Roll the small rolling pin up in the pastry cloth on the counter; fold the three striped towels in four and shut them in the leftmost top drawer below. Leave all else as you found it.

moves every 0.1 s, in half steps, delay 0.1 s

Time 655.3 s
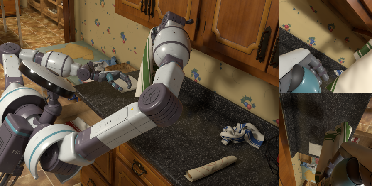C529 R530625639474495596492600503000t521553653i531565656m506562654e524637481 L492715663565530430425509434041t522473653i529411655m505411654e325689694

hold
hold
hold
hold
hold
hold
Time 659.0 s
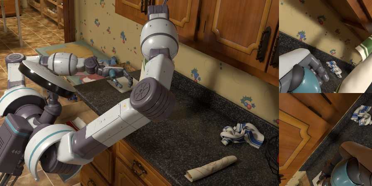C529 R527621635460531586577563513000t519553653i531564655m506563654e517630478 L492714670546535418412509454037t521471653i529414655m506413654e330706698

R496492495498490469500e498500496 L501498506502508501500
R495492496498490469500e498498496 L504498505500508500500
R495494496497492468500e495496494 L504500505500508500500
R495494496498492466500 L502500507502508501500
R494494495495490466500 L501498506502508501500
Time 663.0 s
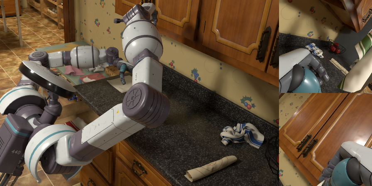C529 R520613625528575560521434572000t517554653i530561654m506565654e512630466 L499712674498544410400506505037t521471653i529414655m506413654e363703705

R502494491496468495500 L510498497502510501500
R499494492496468495500 L511498496502512501500
R499494492498470493500 L512498497502512501500
R499494492499470492500i498479490 L514500495502512501500
R499496492499470492500 L512498497502510501500
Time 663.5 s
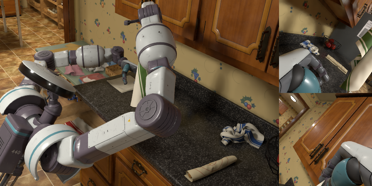C529 R519611623516576563497436577000t516554652i530560654m506566655e522640468 L501712673488546412401505515037t521471653i529414655m506413654e372702705

R498494493498470493500 L512498494502510501500
R499496494498472493500 L512498494502510501500
R499496494498472493500 L512500494502512501500
R499496494498472493500 L511498496503510502500
R498494493499474494500e527528535 L512498494504510501500
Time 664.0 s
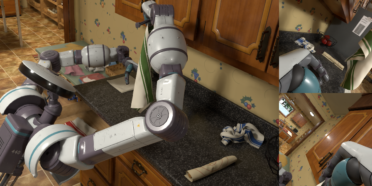C529 R518610621507576565475438575000t515554652i530560654m506567656e530648474 L504712672481547414403504524037t521471653i529414655m506413654e380701704

R498496493501476496500 L510498493503510500500
R498496493501476496500 L510500493502510501500
R499496494501474496500 L511500496502508501500
R501496496501476496500 L511498496502508501500
R498498496501476496500 L511498496502508501500
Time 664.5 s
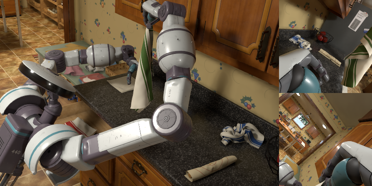C529 R517608619495575566454440565000t515554652i530559654m506568656e536655482 L506711670472549417406502533037t521471653i529414655m506413654e388699703

R498496496502478494500 L509498494502508501500
R498496496504478495500 L510498493502508501500
R498496496502480497500 L509500494500508500500e528506496
R501498496501480496500 L509500494500508500500e528506496
R500498497501480496500 L509500494502508501500e526502495
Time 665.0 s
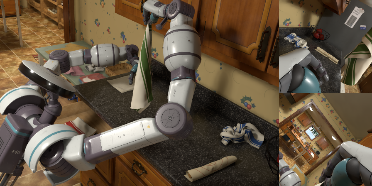C529 R517607618486574566439441553000t514554652i530559654m506568656e539658489 L508711669466549420408501539037t521471653i529414655m506413654e394699702

R498496496501482496500 L508498496502506501500
R500498497501490498500
R498498499500496500500 L501500498500502500500
hold
hold
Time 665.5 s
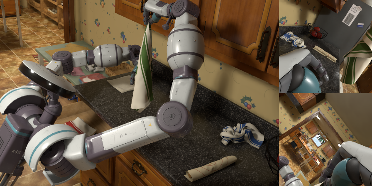C529 R516607617480574565432442545000t514554652i530558653m506568656e540659495 L510711668462550422410500543037t521471653i529414655m506413654e399699701

hold
L500500500
hold
hold
hold
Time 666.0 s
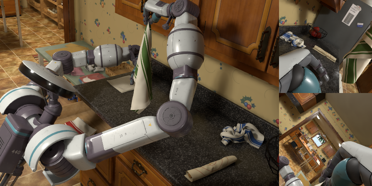C529 R516607617480574564432442546000t514554652i530558653m506568656e540659495 L510711668462550422410500544037t521471653i529414655m506413654e399699701

hold
hold
hold
hold
hold
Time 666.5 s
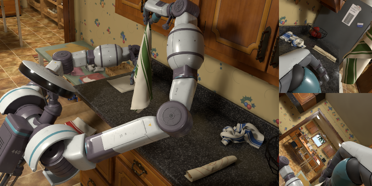C529 R516607617480574564432443546000t514554652i530558653m506568656e540659495 L510711668462550422410500544037t521471653i529414655m506413654e399699701

hold
hold
hold
hold
hold
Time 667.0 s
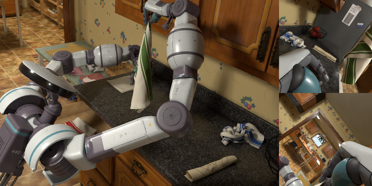C529 R516607617480574564432443546000t514554652i530558653m506568656e540659495 L510711668462550422410500544037t521471653i529414655m506413654e399699701

hold
hold
hold
hold
hold
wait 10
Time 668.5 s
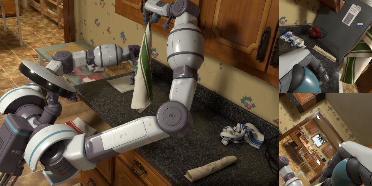C529 R516607617480574564432443546000t514554652i530558653m506568656e540659495 L510711668462550422410500544037t521471653i529414655m506413654e399699701

hold
hold
hold
hold
hold
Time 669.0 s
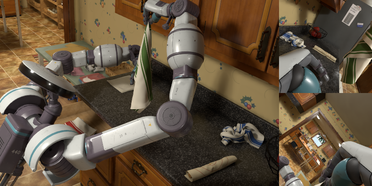C529 R516607617480574564432443546000t514554652i530558653m506568656e540659495 L510711668462550422410500544037t521471653i529414655m506413654e399699701

hold
hold
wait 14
R497500500 L503504490499502502500i500499500
R493500502503500500500 L504508478498506503500t500501500m500499500
R493500502504500498500 L508512469496508502500
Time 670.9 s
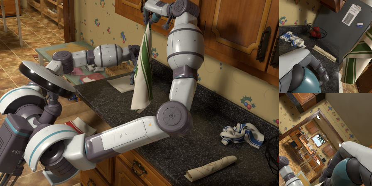C529 R516607617480574564432442546000t514554652i530558653m506568656e540659495 L510711667462549422410500544037t521471653i529414655m506413654e399699701

R493502502506500499500 L509514464495508504500t500502500i500498500m500498500
R490502503506500499500 L510516460495510504500
R489502504506500499500 L511518458495510504500
R490498503506500499500 L511518456495512504500t500502500i500499500m500499500
R490500503506498499500 L511518456492512504500i500499500m500498500e533524492
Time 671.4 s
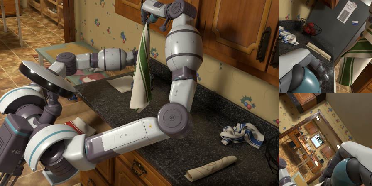C529 R514607618481571568432441543000t514554652i530558654m506568656e540660494 L512715658454545423414499551041t521473653i529411655m506411654e405702700

R489500504507498500500 L510518453492512504500t500502500i500498500e533530492
R491502506507500500500 L512520454494510505500e529528491
R491502506506500499500 L512516454495510504500t500502500i500498500m500498500e527524490
R489500502507500498500 L511516456495510504500e533524489
R490500503506500499500 L510516460495510504500t501502500i500498500e533524489
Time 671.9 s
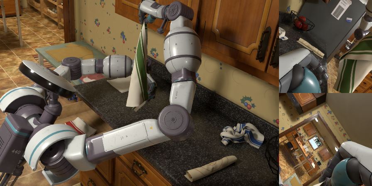C529 R511607620482568571431440540000t514554652i530558654m506568656e541662493 L514719646445539426420499560045t521475653i530409655m505409654e413708697

R490500503506500499500 L509516464495510504500m500499500e528522489
R492500504 L508512469495508504500t500502500e523518489
R493500502506500499500 L506510472496508502500t500501500e517516490
R497502500503500500500 L503508482
hold
